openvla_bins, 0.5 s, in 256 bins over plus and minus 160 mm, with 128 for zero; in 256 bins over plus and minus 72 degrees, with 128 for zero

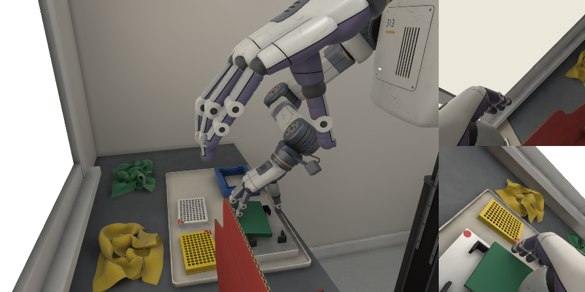R 98 168 787, -1 90 44, -98 7 -17, 96, tips 15 -9 124, 21 103 125, 4 106 125, -12 102 122, -28 100 104. L 49 -7 309, 1 92 39, 100 -2 2, 96, tips 15 12 123, 21 -106 124, 4 -106 125, -12 -107 122, -28 -104 102. Base. Camera 535, -1 -92 -39

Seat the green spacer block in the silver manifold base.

117 121 131 134 134 132 255 128 128 128 128 128 128 128 125 129 128 128 128 128 128 128 128 128 128 128 128 128 255 128 128 128 128 128 128 128 128 128 128 128 128 128 128 128 128 128 128
